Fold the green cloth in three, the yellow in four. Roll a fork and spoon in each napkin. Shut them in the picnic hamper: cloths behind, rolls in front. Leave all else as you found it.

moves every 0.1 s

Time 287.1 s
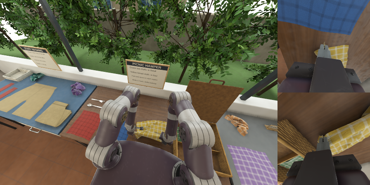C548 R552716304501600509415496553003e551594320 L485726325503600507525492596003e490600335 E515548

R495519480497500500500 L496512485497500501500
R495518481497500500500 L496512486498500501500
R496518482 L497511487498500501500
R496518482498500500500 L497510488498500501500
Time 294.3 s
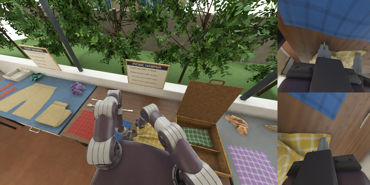C548 R500737351485594531460465585000e518617316 L483734315536593491526499597003e462615343 E515548

R501502503 L500499497
R502502508 L499499496
R504502513 L499499495
R505502515500500499500 L499499494
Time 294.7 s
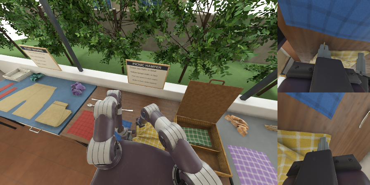C548 R501737355485594531460465585000e519618317 L482734314536593491526499597003e461615343 E515548

R505502516 L500500494
R505502516501500499500 L499500494
R505502516 L499499493
R505502516 L499499493
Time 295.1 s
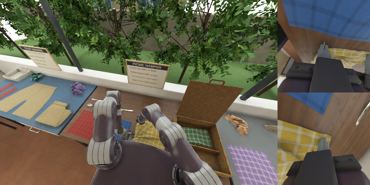C548 R502737362486594532460465585000e521620319 L482734311536593491526499597003e460616343 E515548

R505502516500501499500 L499500494
R506502516 L499500494
R506502514501500499500 L499499494
R506502509 L499499495
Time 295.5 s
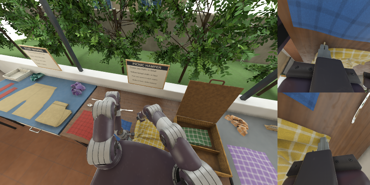C548 R503737368487594532460466585000e523622319 L481734309536593491526499597002e459616342 E515548

R505502504e501501506 Le500501500
hold
L501499499
hold
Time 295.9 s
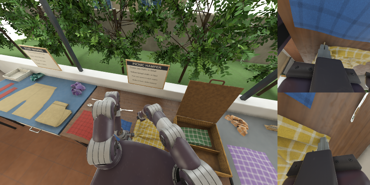C548 R503737370487594532460465585000e524622320 L481734308536593491526499597002e459617342 E515548

hold
R504502501
R504502503 L500500498
R504502507 L500500497
R505502509 L499500496
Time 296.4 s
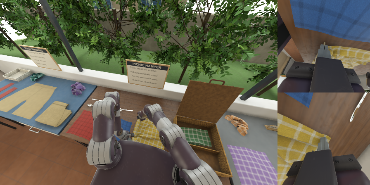C548 R504737371487594532460465585000e524623321 L481734308536593491526499597002e458617342 E515548

R505502510 L499500496
R505502510 L499500496
R504502508 L500499497
R504502505501500499500 L500499497
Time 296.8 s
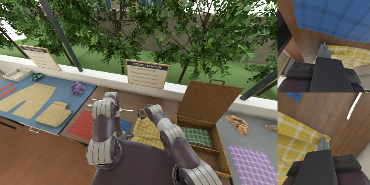C548 R505737375487594532460465585000e526625321 L480734307536593491526499597002e457617341 E515548

R503502502
hold
hold
hold
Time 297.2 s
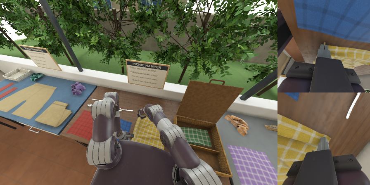C548 R505737376488594533459465584000e526626321 L480734307536593491526499597002e457617341 E515548

L501503500501500505500
L501506500502500511500
L501507500504500514500
L500506500505500515510
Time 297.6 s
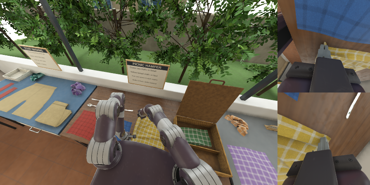C548 R505737376488594533459465584000e526626321 L480736307524597494526500597002e469617340 E515548

L499504500504500513509
L499502499503500509510
L499500497501500505500
L499500495
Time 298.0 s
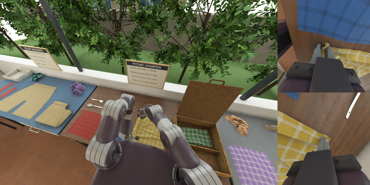C548 R505737376488594533460465584000e526626321 L479738307510599498526500597023e482617337 E515548

L498500490
L497500487
L496499486
R502502498499500500510 L496498487500499500504
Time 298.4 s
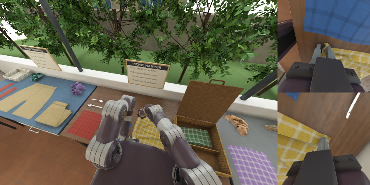C548 R505737376488594533460465584000e526626321 L478738302510599497526500597023e483619336 E515548

R502497498499500500507 L498495492500499499500
R502491497500500499508 L499489497500500497500
R502479497 L499479500499501496500
R502468495500501500506 L498472502499500496505
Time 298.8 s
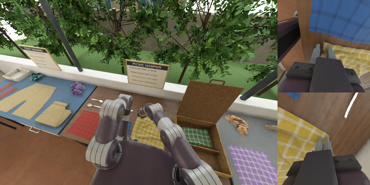C548 R505733375488594533459465584010e525621321 L477733300513599497526500597027e477616336 E515548

R505469492498503500500 L499474504499500497500
R510476490497505500505 L500479506
R520481485495507500500 L501483510
R530484480494509499505 L502485513500500500503
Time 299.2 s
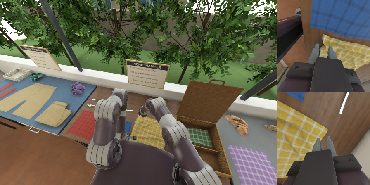C548 R510722372490595530465468588021e527608322 L477724303516599496526500597032e473605338 E515548

R538486475494511499500 L504487517
R542488472494511499504 L504489519
R543492471494511499500 L504492519
R541495471494511499500 L505495519
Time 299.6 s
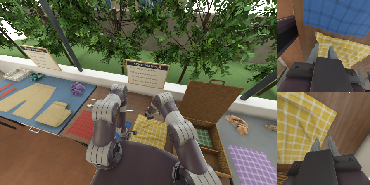C548 R526718361494597523479476595030e535598322 L478719311516599496526500597035e472598338 E515548

R539498470494511500500 L506497519501500502500
R537499469494511500506 L507499518501500503500
R536500468494511499500 L509499517501500504500
R535500468494511499500 L509499518501500504500
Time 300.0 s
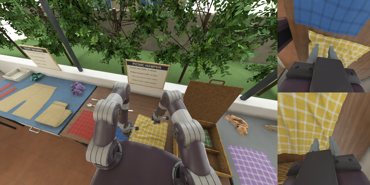C548 R541717348497599516494484599036e544593322 L481719319513599497526500597035e478594338 E515548

R533500468495511499500 L510499519501500504500
R531500468495511500504 L510499520501500504506
R527500470494511500500 L511500520502500504500
R524501472494510500500 L512501521502500504500
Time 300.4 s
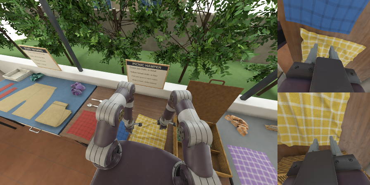C548 R553717335499600509510491599040e554592321 L485719328507600498526500597041e484592337 E515548

R521505474495509499500 L513504522501500504500
R519508476496508500500 L513508523501500504500
R516510479496508500500 L513510523501500503500
R512509482497507500500 L512509520501500503500
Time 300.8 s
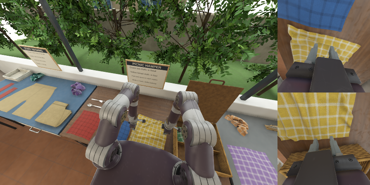C548 R561720326499600503522498597040e561594321 L490722338501600499525500597041e489594337 E515548

R507506489498504500500 L508505512
R502502495
hold
hold
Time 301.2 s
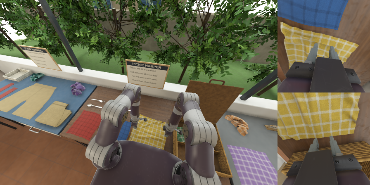C548 R563722323499600501526500597040e563596321 L492724341500600500525500597041e491596337 E515548

hold
R500499500
hold
R500499500 L499500500
R500499500
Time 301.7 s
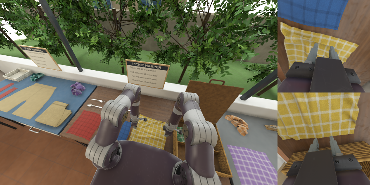C548 R563722323499600501526499597040e563596321 L492724341500600500525500597041e491596337 E515548

hold
hold
hold
R498503493500501500500 L497503496500501500500
R495508487500502500500 L495508494500502500500
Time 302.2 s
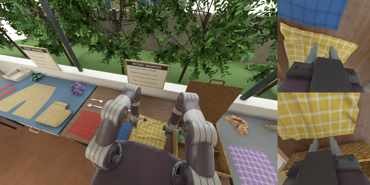C548 R563723322499600501526499597040e563596321 L492724341500600500526500597041e490597337 E515548

R493513481500503500500 L493513493501503500500
R493516480500503499504 L491515492501503500504
R495518483500503500500 L492516493500504500500
R496517487500503500500 L495517495
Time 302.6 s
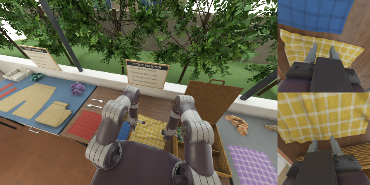C548 R560729315500600500530500595044e561603322 L489731338500600500531500595045e489603338 E515548

R498516492 L498516498500502500500
R499515495500501500500 L499515499
R500513498 L499513499
R500510499 L499510499
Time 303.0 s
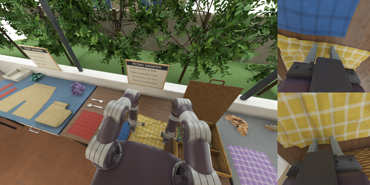C548 R559736313500600500532500595044e560610322 L488737338500600500532500595045e489610339 E515548

R500507499 L500507499
R499504499 L500504499
R499503499
L500503499
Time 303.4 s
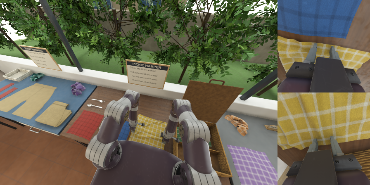C548 R560738314500600500532500595044e560612323 L488739338500600500532500595044e489611339 E515548

hold
hold
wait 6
R500503499501500500492 L500503499501500500491
hold
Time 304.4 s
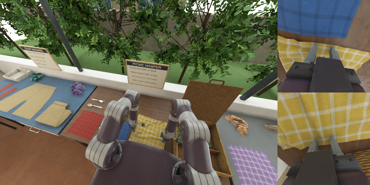C548 R560738314500600500532500595036e560612323 L488739338499600500532500595037e489611339 E515548

hold
hold
R500503500
hold
R500503500501500500494 L500503499500500499495
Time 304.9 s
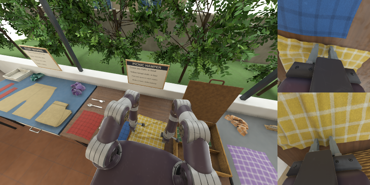C548 R560738314500600500532500595036e560612323 L488739338499600500532500595036e489611340 E515548

hold
hold
hold
L500503500
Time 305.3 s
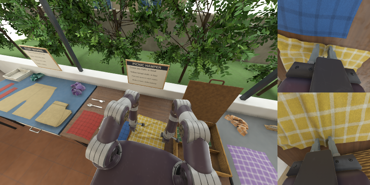C548 R560738314500600500532500595030e560612323 L488739338500600500532500595031e489611340 E515548

hold
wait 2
R500503500500500500494 L500503500501500500493
hold
hold
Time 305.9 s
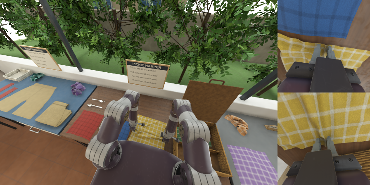C548 R560738314500600500532500595024e560612323 L488739338500600500532500595024e489611340 E515548

R500503500501500500500 L500503500500500500500
hold
hold
hold
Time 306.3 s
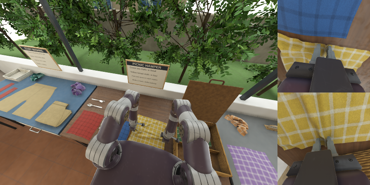C548 R560738314500600500532500595024e560612323 L488739338499600500532500595024e489611340 E515548

hold
R500503500501500500494 L500503500500500500494
hold
hold
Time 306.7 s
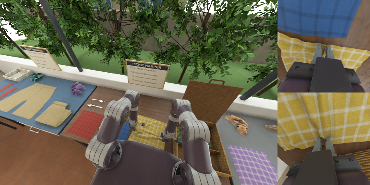C548 R560738314500600501532500595018e560612323 L488739338499600500532500595018e489611340 E515548

R500503500500500500500
hold
R500503501500500500493 L500503499501500499493
hold
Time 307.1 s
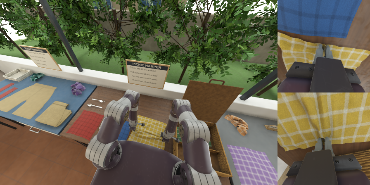C548 R560738314500600500532500595012e560612323 L488739338500600501532499595012e489611340 E515548

R500503500501500500500 L500503500500500500500
R500503500
hold
hold
hold
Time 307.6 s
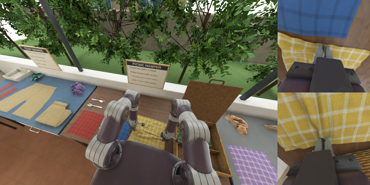C548 R560738314500600500532500595012e560612323 L488739338500600500532500595012e489611340 E515548

R500503500500500500494 L500503499500500500494
R500503500500500500494 L500503499500500500494
hold
hold
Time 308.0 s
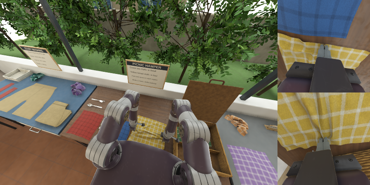C548 R560738314500600500533500595003e560612323 L488739338500600500532500595003e489611339 E515548

hold
hold
hold
hold
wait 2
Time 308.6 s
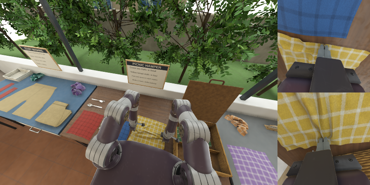C548 R560738314500600500533500595003e560612323 L488739338500600500532500595003e489611340 E515548

hold
hold
hold
hold
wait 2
